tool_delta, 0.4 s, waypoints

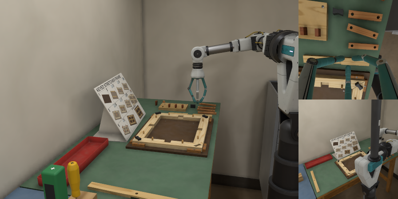R 286 469 1596, 2 100 -4, 76 -4 -65, 22, tips 0 -18 200, 15 9 200, -15 8 199. Base. Camera 556, -1 27 96, 100 2 0

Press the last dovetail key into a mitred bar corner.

R598397507503503453501t500500500i500500500m500500500 B500500500
